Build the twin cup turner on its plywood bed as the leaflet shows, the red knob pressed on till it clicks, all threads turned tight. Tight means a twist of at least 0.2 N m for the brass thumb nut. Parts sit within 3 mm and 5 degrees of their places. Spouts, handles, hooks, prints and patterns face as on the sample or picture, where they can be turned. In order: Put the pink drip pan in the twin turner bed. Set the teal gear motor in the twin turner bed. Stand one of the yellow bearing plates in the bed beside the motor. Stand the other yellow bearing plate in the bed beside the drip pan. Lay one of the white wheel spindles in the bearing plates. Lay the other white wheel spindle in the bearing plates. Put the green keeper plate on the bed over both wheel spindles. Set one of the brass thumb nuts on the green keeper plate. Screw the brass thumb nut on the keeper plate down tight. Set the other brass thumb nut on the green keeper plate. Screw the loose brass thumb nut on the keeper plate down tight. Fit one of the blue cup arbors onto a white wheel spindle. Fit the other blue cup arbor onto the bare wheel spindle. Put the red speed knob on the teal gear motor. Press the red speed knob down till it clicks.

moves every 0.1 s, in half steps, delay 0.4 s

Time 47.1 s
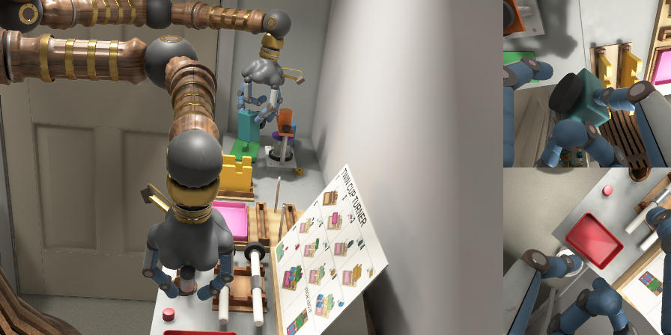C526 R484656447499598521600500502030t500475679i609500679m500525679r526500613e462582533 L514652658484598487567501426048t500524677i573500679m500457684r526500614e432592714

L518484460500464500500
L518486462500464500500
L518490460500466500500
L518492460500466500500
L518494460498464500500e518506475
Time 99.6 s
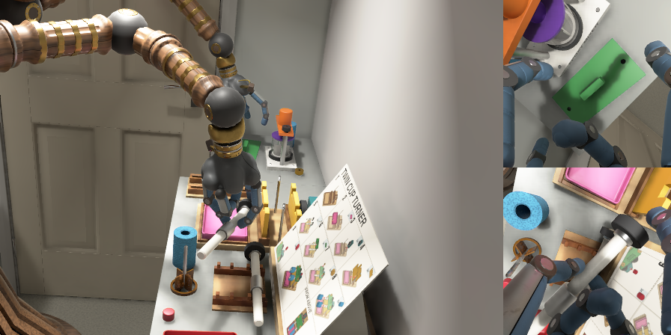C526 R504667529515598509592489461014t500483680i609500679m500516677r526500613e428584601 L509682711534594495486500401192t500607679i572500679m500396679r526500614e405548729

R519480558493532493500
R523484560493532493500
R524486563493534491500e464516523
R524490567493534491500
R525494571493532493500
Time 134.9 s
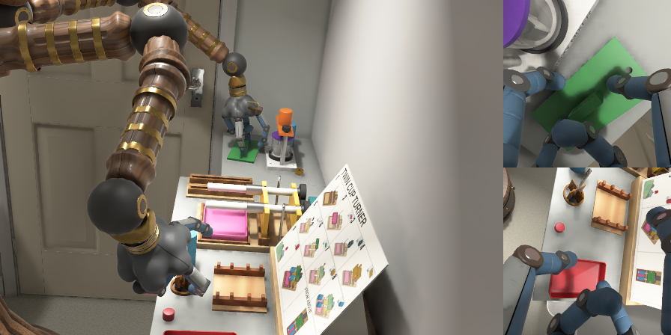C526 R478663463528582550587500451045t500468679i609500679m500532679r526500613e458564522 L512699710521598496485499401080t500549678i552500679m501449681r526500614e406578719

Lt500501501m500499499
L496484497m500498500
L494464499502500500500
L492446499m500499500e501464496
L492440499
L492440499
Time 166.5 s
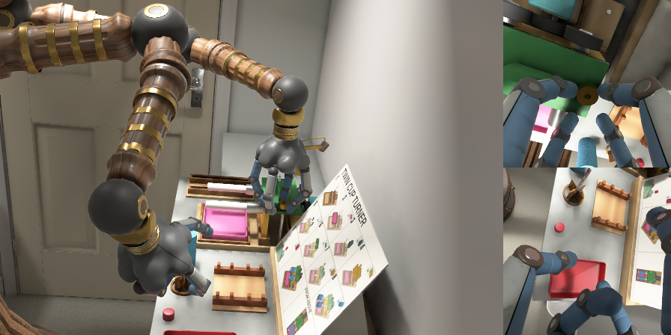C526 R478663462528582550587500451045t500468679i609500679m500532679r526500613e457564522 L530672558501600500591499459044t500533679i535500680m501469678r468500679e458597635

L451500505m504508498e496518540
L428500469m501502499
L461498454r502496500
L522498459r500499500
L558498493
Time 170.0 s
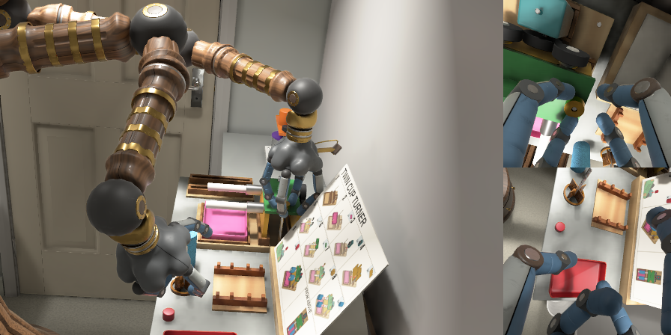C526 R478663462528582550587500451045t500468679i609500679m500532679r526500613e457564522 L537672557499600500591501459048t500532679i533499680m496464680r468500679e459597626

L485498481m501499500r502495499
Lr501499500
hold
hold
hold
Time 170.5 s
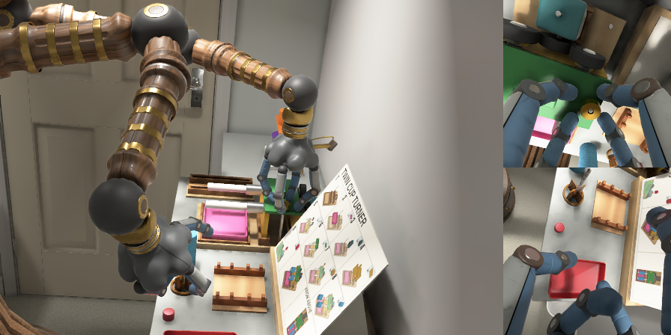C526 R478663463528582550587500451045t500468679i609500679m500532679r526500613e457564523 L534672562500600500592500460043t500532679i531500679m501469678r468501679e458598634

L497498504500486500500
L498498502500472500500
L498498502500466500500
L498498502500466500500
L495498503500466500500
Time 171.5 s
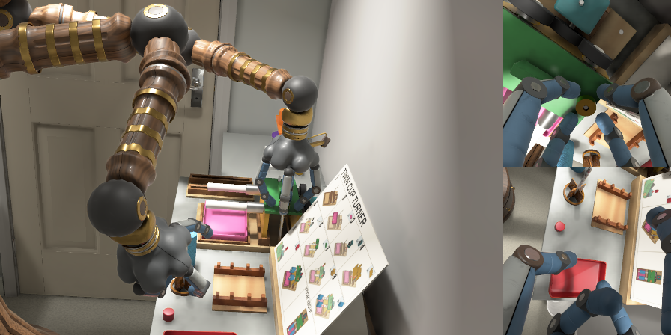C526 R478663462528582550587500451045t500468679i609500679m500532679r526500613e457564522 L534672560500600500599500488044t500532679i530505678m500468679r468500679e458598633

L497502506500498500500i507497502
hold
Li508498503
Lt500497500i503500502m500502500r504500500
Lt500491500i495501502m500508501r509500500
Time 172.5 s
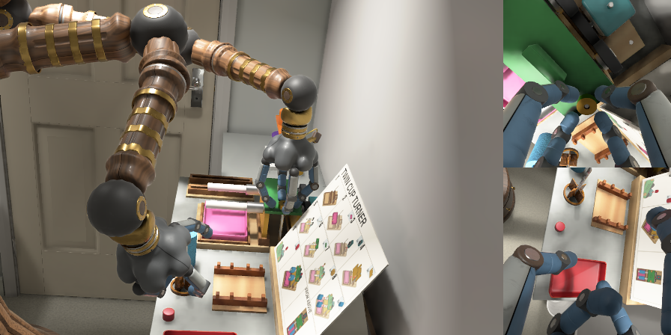C526 R478663462528582550587500451045t500468679i609500679m500532679r526500613e457564522 L534671560500600500599500511034t500526679i526499679m500472679r474500680e458598633

Lt500480487i472501482m499527482r529501482
Lt500478486i470500480m499529481r531501480
Lt500478486i468500479m499530480r532501479
Lt500475485i465500476m499534477r536501476
Lt500473483i463501473m500536474r538501473
Li462501473m500537474
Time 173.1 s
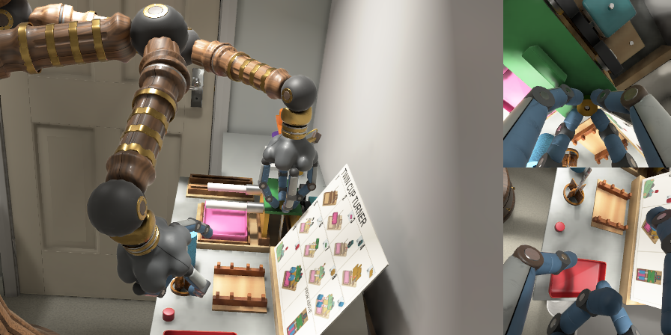C526 R478663462528582550587500451045t500468679i609500679m500532679r526500613e457564522 L534672561500600500599500511022t500520679i520500679m501479679r479500679e458598633

L496498501500502500500
L496498501500512500500
L498498502500522500500
L498498502500526500500
L496498501500528500500i464502474r538499473
L496498499500528500500
L498498500500528500500i465504475m504536475
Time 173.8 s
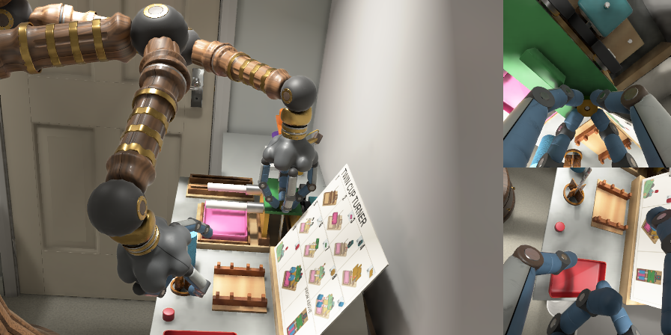C526 R478663462528582550587500451045t500468679i609500679m500532679r526500613e457564522 L534672561500600500600500504021t500520679i519499678m500479678r479500679e458598634

L496498499500528500500
L496498499500528500500t500474483i465505475r538496473
L496498499500528500500
L496498499500526500500i465506475m506536475r538495473
L496498499500520500500
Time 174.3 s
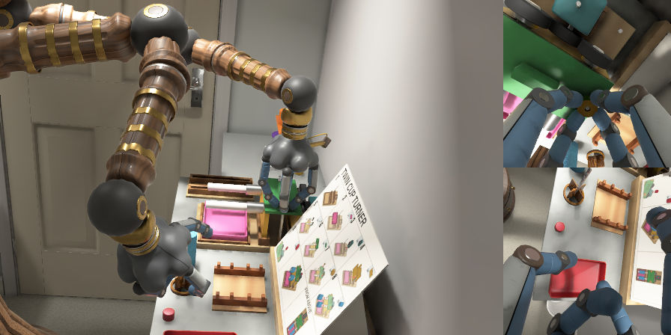C526 R478663462528582550587500451045t500468679i609500679m500532679r526500613e457564522 L534672561500600500597500476021t500520679i519497678m497479678r479502679e458597633

L496498499500514500500
L496498499500512500500i464507475m506537474r539494473
L496498499500512500500
L496498499500512500500
L496498499500510500500t499474483i465508475m507537474r539493473
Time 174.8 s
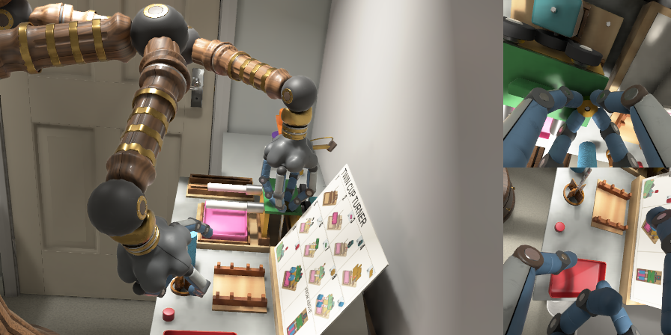C526 R478663462528582550587500451045t500468679i609500679m500532679r526500613e457564522 L534672561500600500590500457021t500520679i519497678m497479678r479502679e458597633

L496498499500510500500
L496498499500512500500
L496498499500512500500t499474483i465509475m508536474r539492473
L496498499500512500500
L496498499500510500500
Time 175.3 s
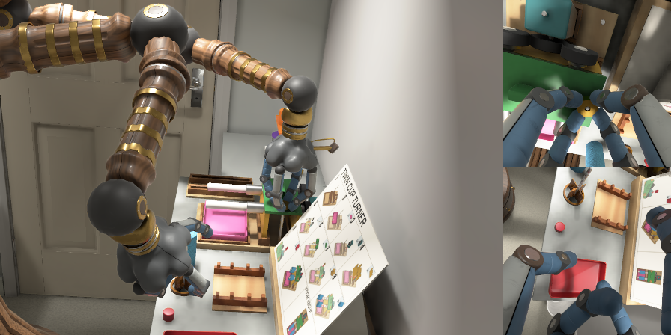C526 R478663462528582550587500451045t500468679i609500679m500532679r526500613e457564522 L534672561500600500587500451021t500520679i519497678m497479678r479502679e458597633

L496498499500510500500t499474483i464510475m508537474r539492472
L496498499500512500500t499474483
L496498499500512500500t499474483m509537474
L496498499500512500500t499474483i464509474m507537474
L496498499500512500500t499474483
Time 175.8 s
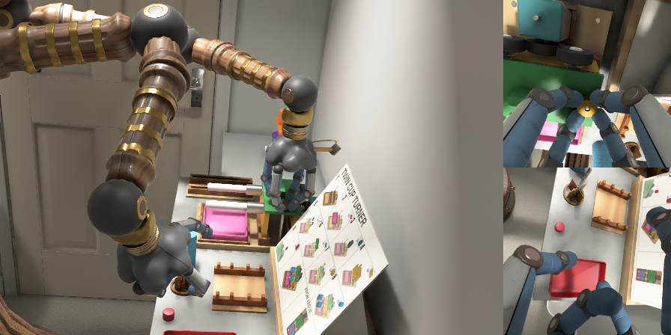C526 R478663462528582550587500451045t500468679i609500679m500532679r526500613e457564522 L534672561500600499582500443021t500520679i519498678m498479678r479501679e458597633

L496498499500512500500t499474483m506536474
L496498499500512500500t499474483
L496498501500496500500t499474483m507536474
Lt499474483m508536474
Lt498474483
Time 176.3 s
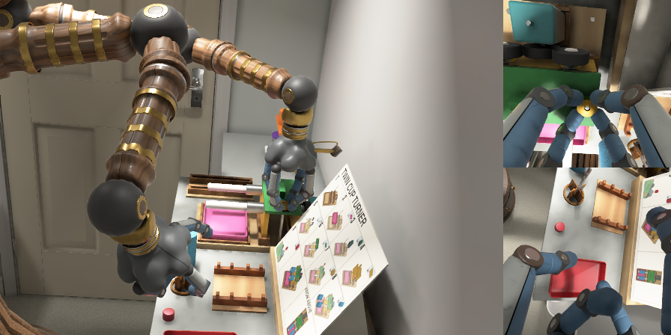C526 R478663462528582550587500451045t500468679i609500679m500532679r526500613e457564522 L534672561500600500577500436021t500520679i519499679m499479678r479500679e458597633

Lt498474483
Lt498474483
L498498502500506500500t498474483
L498498502500512500500t498474483
L496498501500512500500t498474483r538493472
L496498501500508500500t498474483
Lt498474483i464510474r538492472
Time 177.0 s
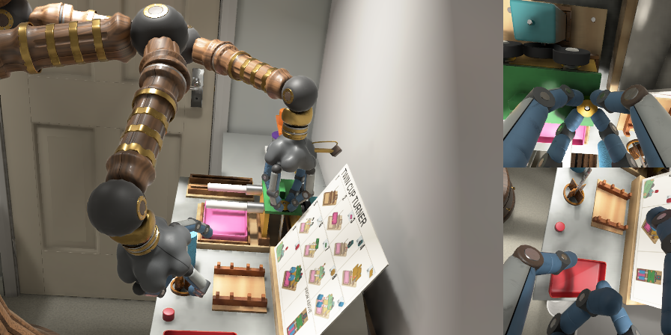C526 R478663462528582550587500451045t500468679i609500679m500532679r526500613e457564522 L534672561500600500579500438021t500520679i519499679m500479678r479500679e458597633

Lt498474483
Lt498474483
Lt499486492i480504489m504520489r521496488
Lt500499500i499500500m500501500r501500500
Lt500501500i501500500m500499500r499500500
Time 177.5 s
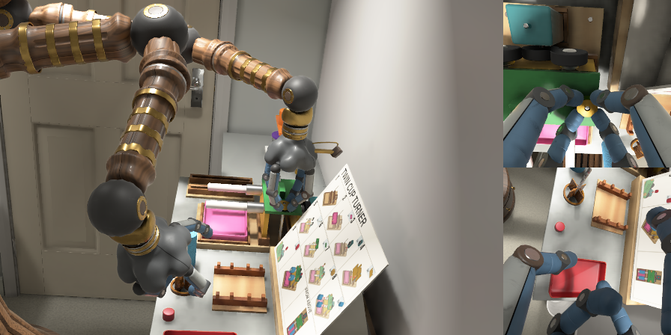C526 R478663462528582550587500451045t500468679i609500679m500532679r526500613e457564522 L534672561500600500575500434021t500520679i519499679m499479678r479500679e458596633

Lt500501500i501501500m501499500r499499500
Lt500501499i502501499m501499499r499499499
Lt500502499i502501499m501498499r498499499
Lt500509499i510502499m502491499r492498499
L498498502t500511500i512502500m501490500r491499500
Lt500507500i508501500m501493500r494499500
Lm500498501
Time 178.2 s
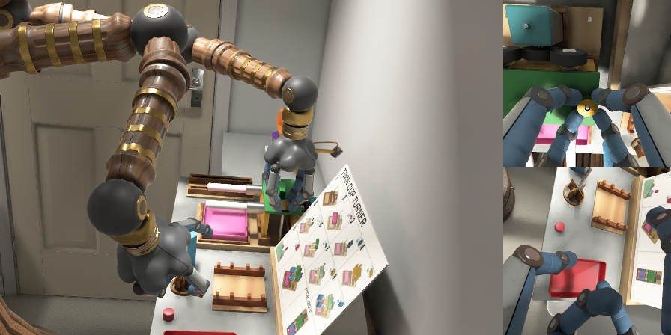C526 R478663462528582550587500451045t500468679i609500679m500532679r526500613e457564522 L534672561499600500574500433026t500523679i522498679m498477679r476502679e458596633

Lt500499500
hold
L498486502
L498464502
L498450502
L496448501
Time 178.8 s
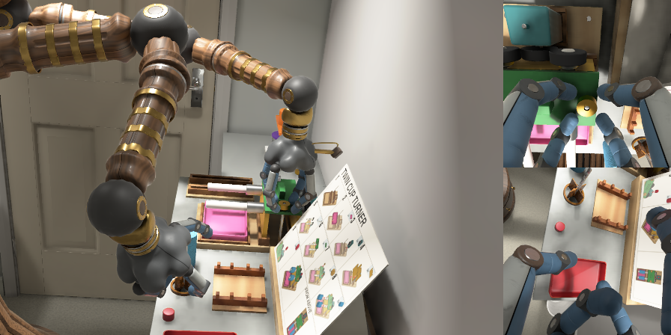C526 R478663462528582550587500451045t500468679i609500679m500532679r526500613e457564522 L534672560499600500574500433044t500532679i532500678m500468679r468500678e458596633

L496460501
L498480502
hold
hold
hold
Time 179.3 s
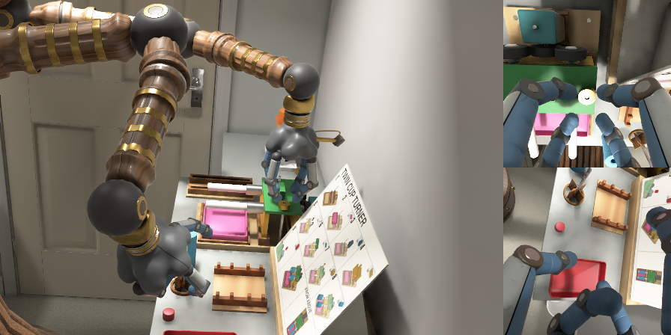C526 R478663462528582550587500451045t500468679i609500679m500532679r526500613e457564522 L534662560500600500574500433043t500532679i532500678m500468679r468500678e459591633

hold
hold
L495498505
hold
hold
hold
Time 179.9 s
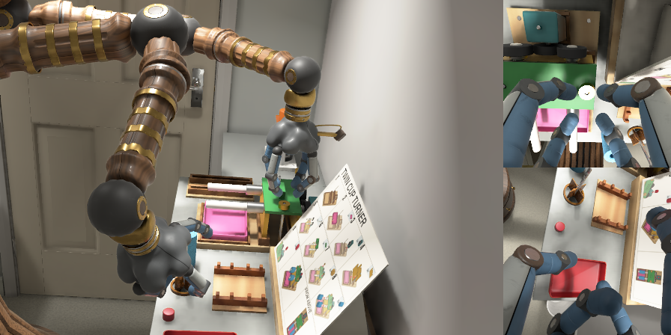C526 R478663462528582550587500451045t500468679i609500679m500532679r526500613e457564522 L534661560499600500574500433043t500532679i532500678m500468679r468500678e459590633

L498488502
L498478502
L498474502
L495478503
L495486503
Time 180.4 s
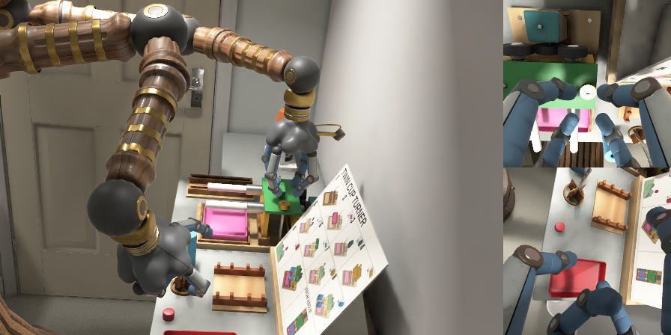C526 R478663462528582550587500451045t500468679i609500679m500532679r526500613e457564522 L534660561499600500574500433043t500532679i532500678m500468679r468500678e459590634

hold
hold
hold
Lt500498500i508500499m500502500r507500500
Li517500505r516500493
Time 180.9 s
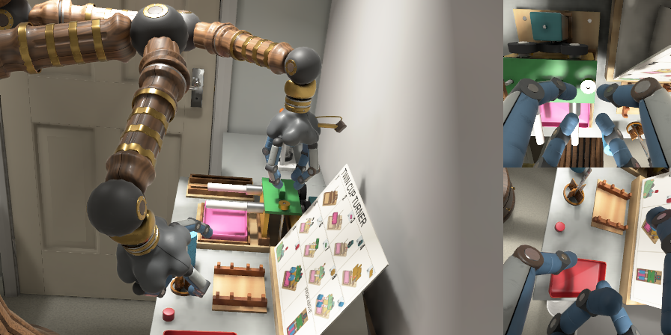C526 R478663462528582550587500451045t500468679i609500679m500532679r526500613e457564522 L534655561499600500574500433043t500532679i532500678m500468679r468500678e459588634

L498498502i517500504r516500492
Li517500504r515500492
Li518500503r514500491
Li518500502r514500490
Li518500501r514500490
Li518500500r513500489
Li518500499r512500488
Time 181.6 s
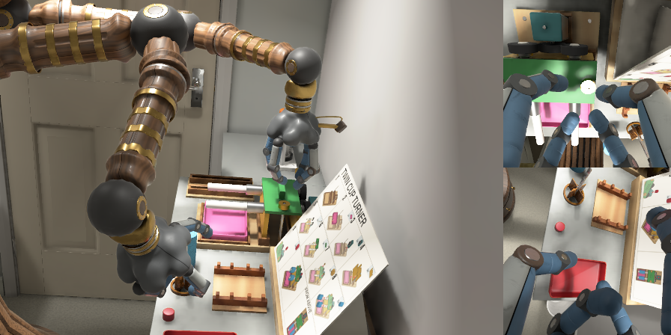C526 R478663462528582550587500451045t500468679i609500679m500532679r526500613e457564522 L534656561499600500574500433040t500530679i552500683m500470679r487500671e459588634

Li518500498r512500488
Li518500497r511500487
Li518500496r510500487
L497500506i514500497r509500487
L501504522502498498500i510500498r508500486
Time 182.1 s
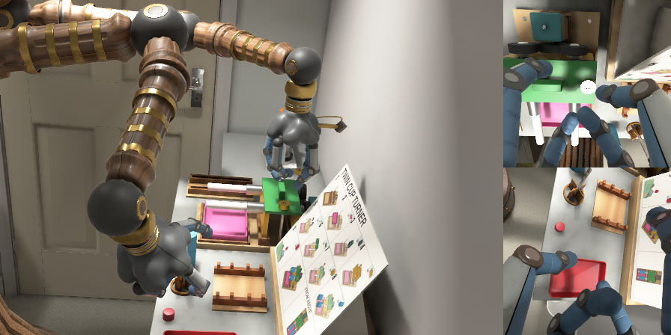C526 R478663462528582550587500451045t500468679i609500679m500532679r526500613e457564522 L534656561499600500574500433040t500530679i580500684m500470679r507500653e459588634

L506510543507494495500i507500499r508500486
L510514566511490494500i506500499r506500487
L514514583515488492500i506500499r504500489
L514516593518488491500r502500492
L516516597518486491500r500500493
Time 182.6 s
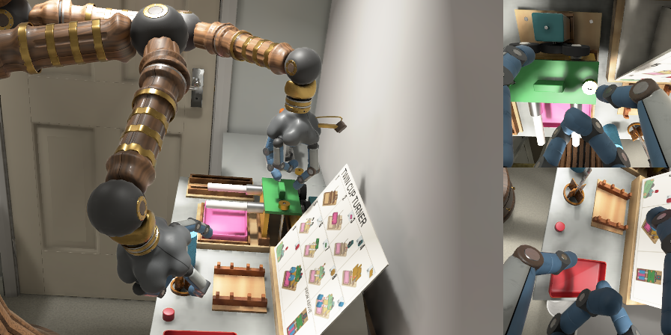C526 R478663462528582550587500451045t500468679i609500679m500532679r526500613e457564522 L535657564500600502575501434040t500530679i603500680m500470679r522500633e458588637

L517516600520486491500r499500494
L518514598520486491500r499500494
Re500504498 L518514598520486491500e495510521
L517516600520486491500
L516516597520486491500
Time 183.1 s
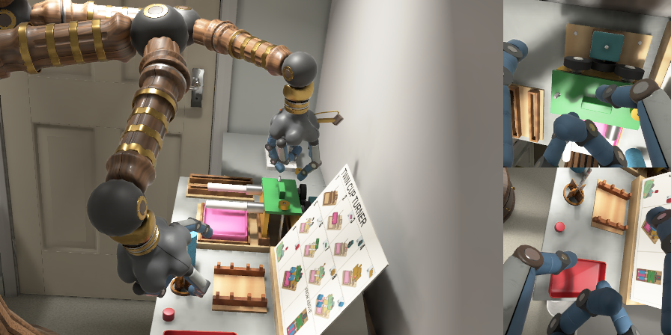C526 R478663462528582550587500451045t500468679i609500679m500532679r526500613e457564522 L540661589507598517583504444040t500530679i610500679m500470679r527500618e457587648

L518512598520486489500
L518514598518486489500
L518518598518486491500
L518522598520486491500
L516528593520486491500
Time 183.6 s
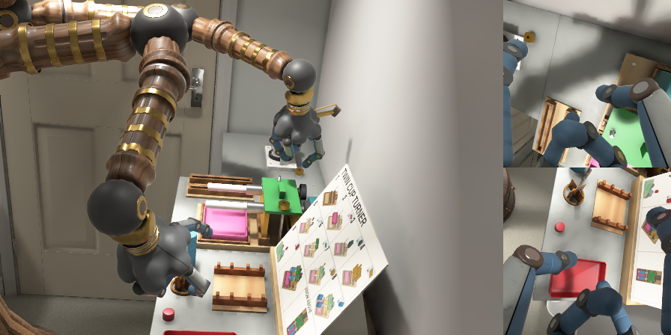C526 R478663462528582550587500451045t500468679i609500679m500532679r526500613e457564522 L545666617512592536590505457040t500530679i610500679m500470679r526500614e454587656

L514534591518488491500
L515540587518488491500
L514544579518488491500
L512546569515490492500
L508542552511494494500
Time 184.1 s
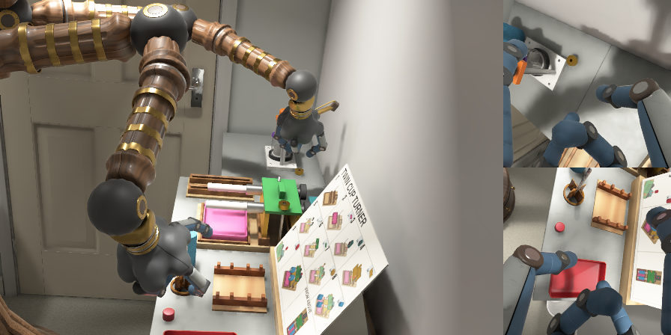C526 R478663462528582550587500451045t500468679i609500679m500532679r526500613e457564522 L551672644513584553595504470040t500530679i610500679m500470679r526500614e453591660

L505532535507496495500
L500516516
L497502504
hold
hold
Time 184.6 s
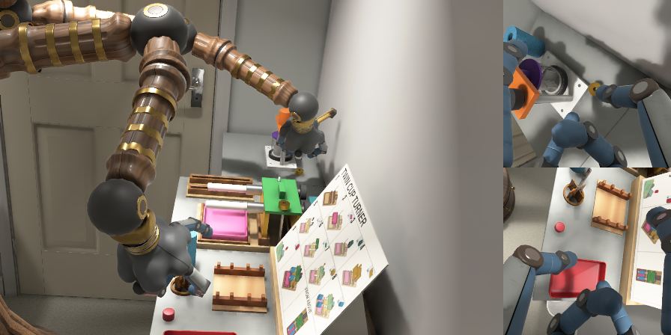C526 R478663462528582550587500451045t500468679i609500679m500532679r526500613e457564522 L555684664513575565598501480040t500530679i610500679m500470679r526500614e453599657

hold
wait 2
L496498497
hold
hold
L498498500
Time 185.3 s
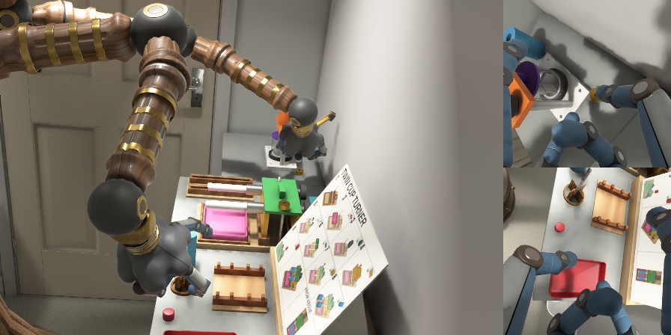C526 R478663462528582550587500451045t500468679i609500679m500532679r526500613e457564522 L555686665513575565598500480040t500530679i610500679m500470679r526500614e453599657

hold
L497510504
L500530512
L501546518502500498500
L503552521
L501550520
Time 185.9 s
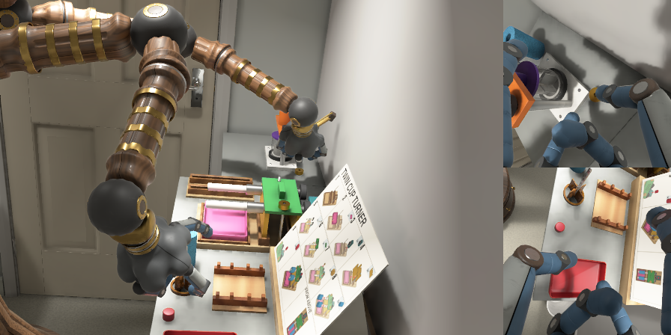C526 R478663462528582550587500451045t500468679i609500679m500532679r526500613e457564522 L556686665513575565598500480040t500530679i610500679m500470679r526500614e453600657

L499542518
L498526512
L497510504
Lm501499501
Lm502498501
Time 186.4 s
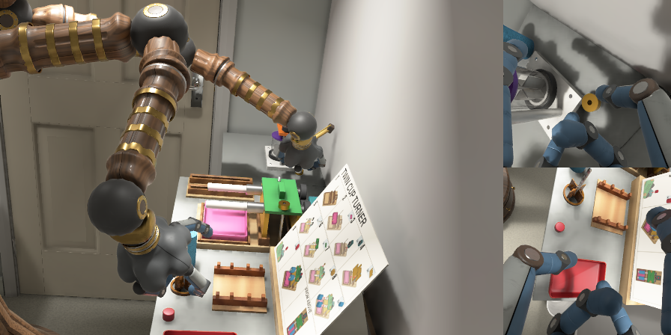C526 R478663462528582550587500451045t500468679i609500679m500532679r526500613e457564522 L557698670513574566598500480040t500530679i610500679m500470679r526500614e453608652

Lm503497501
Lm504496501
L496496501
Lm504495502
L497494504
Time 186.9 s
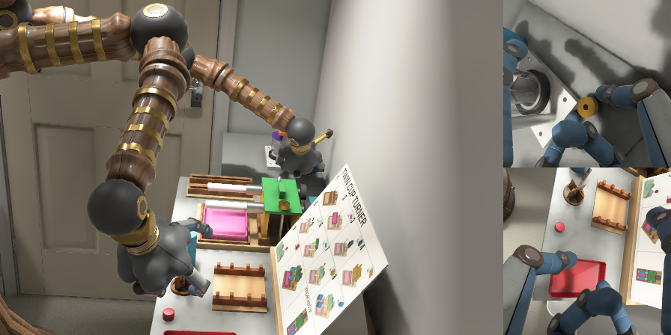C526 R478663462528582550587500451045t500468679i609500679m500532679r526500613e457564522 L557702671514574566598500480039t500530679i610500679m499471679r526500614e453610651

Lm504496502
Lm505496502
hold
Lm506497501
Lt500492500m504502501
Lm502507500
Lt500494500m502507500
hold
Lm502503500
Lm502504500
Lm502504500
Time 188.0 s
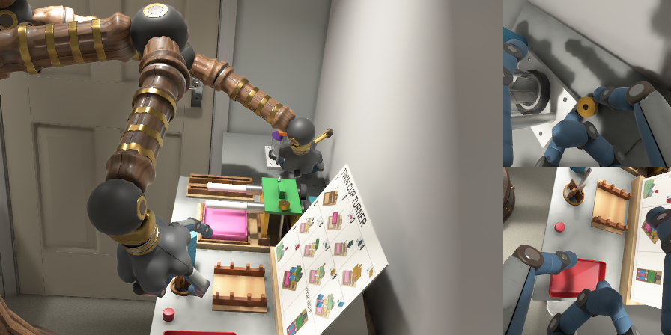C526 R478663462528582550587500451045t500468679i609500679m500532679r526500613e457564522 L557702671514574566598499480029t500523679i610500679m499474679r526500614e453610651

Lt500499500m502504500
hold
Lt500497499
Lt500496498m502503499
Lt500495497
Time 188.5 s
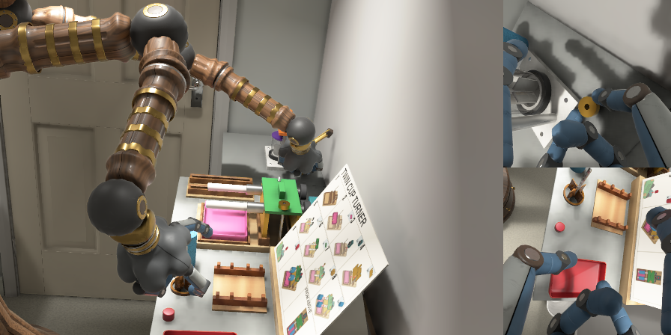C526 R478663462528582550587500451045t500468679i609500679m500532679r526500613e457564522 L557702671514574566598499480025t500523679i610500679m499479680r526500614e453610651

Lt500494497
Lt500494497
hold
hold
Lt500496498
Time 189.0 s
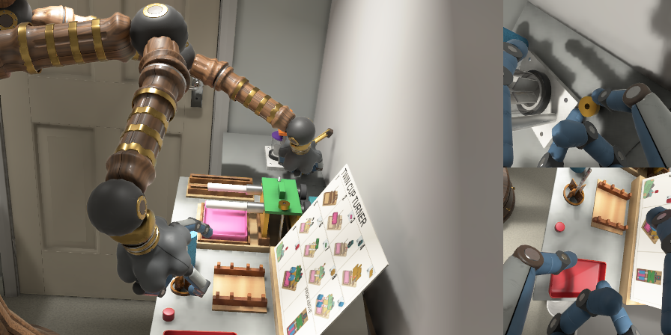C526 R478663462528582550587500451045t500468679i609500679m500532679r526500613e457564522 L557702671514574566598499480024t500522679i610500679m499479680r526500614e453610651

hold
L496496501t500497499
L494482499
L493462495
L489448478500504502500t500501500
L480448457500510502500m501505499
L474450433500514502500m501506499
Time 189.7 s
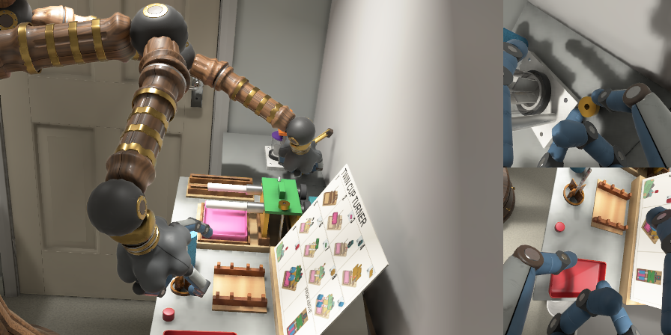C526 R478663462528582550587500451045t500468679i609500679m500532679r526500613e457564522 L557701671514574566598499480024t500522679i610500679m499478680r526500614e453609652

L470454421500516502500t500498500
L469456414502518502500t500496499m501505499e502474502
L469458414502518502500t500494498m501506499e503478496
L467458412500518502500e503478494
L467458414500518502500
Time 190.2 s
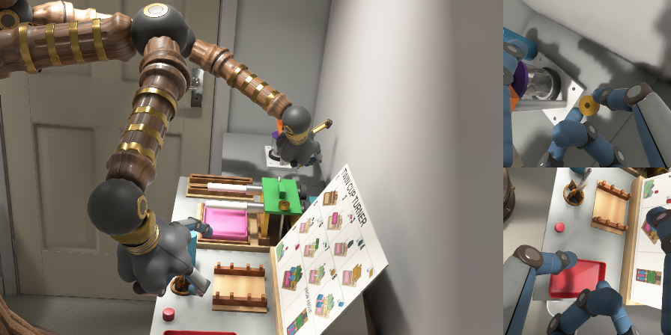C526 R478663462528582550587500451045t500468679i609500679m500532679r526500613e457564522 L553688660519574565596500471025t500524679i610500679m501480681r526500614e452598661

L469458414501518504500
L469458412501518504500
L469458410500518502500
L467458414500518502500
L469456414500520502500
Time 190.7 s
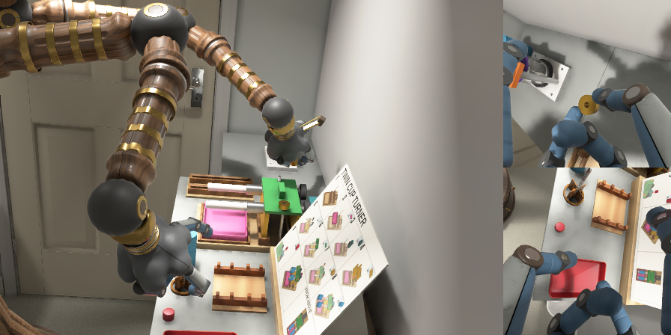C526 R478663462528582550587500451045t500468679i609500679m500532679r526500613e457564522 L545677636530574561589502455024t500523679i610500679m502479683r526500614e453589661

L468458416502520502500
L469464423502516502500
L472474429500514502500
L481498451500510502500
L491524478500506500500
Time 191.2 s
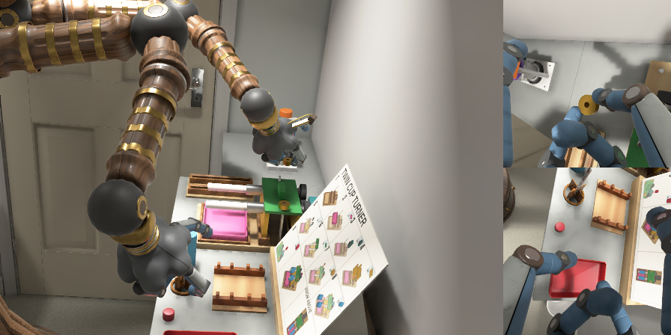C526 R478663462528582550587500451045t500468679i609500679m500532679r526500613e457564522 L537665612540574555579503438024t500523679i610500679m502479683r526500614e454581656

L497524495
hold
hold
L496498501
hold
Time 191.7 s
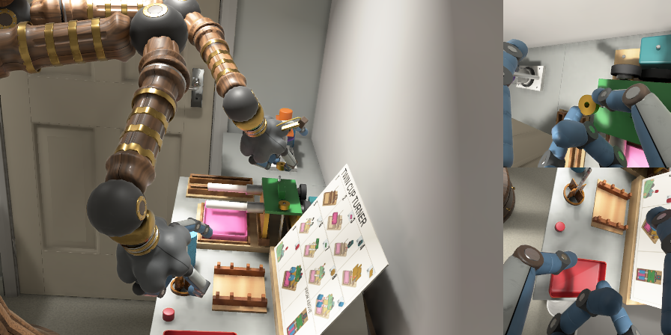C526 R478663462528582550587500451045t500468679i609500679m500532679r526500613e457564522 L532664598544574551572505431023t500523679i610500679m502479683r526500614e456580651

hold
hold
hold
L497498504
hold
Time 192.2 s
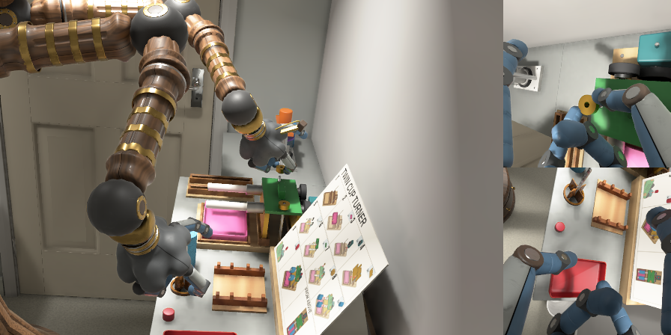C526 R478663462528582550587500451045t500468679i609500679m500532679r526500613e457564522 L532665598544574551572504431024t500523679i610500679m502479683r526500614e456581651

L498498502
hold
L498500500
L496504499
L496508499
L496510499
L496510499
L496508499498500498500
